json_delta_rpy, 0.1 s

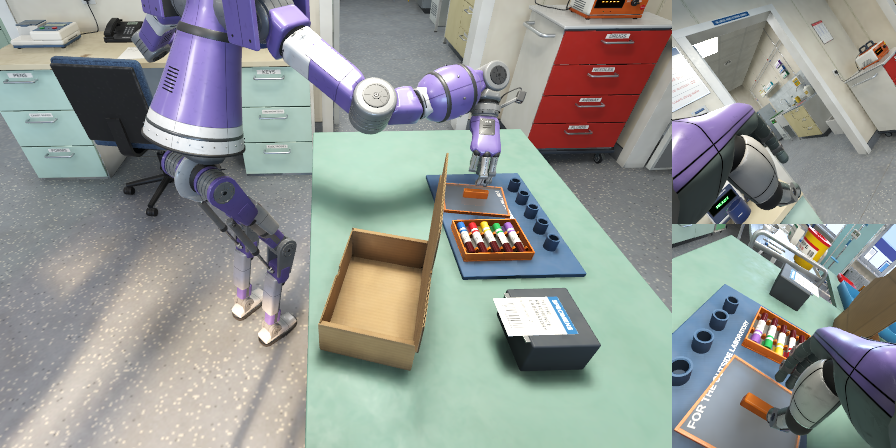R 241 -686 90, 0 1 -100, -84 -54 0, 32, tips 15 24 124, 24 70 125, 6 70 125, -10 40 66. L 487 348 243, 57 8 -82, -81 -12 -57, 16, tips 15 -25 124, 15 -68 126, 6 -43 75, -10 -40 66. Base. Camera -594 -955 626, 57 50 -65, 66 -75 0

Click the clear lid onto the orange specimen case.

{}
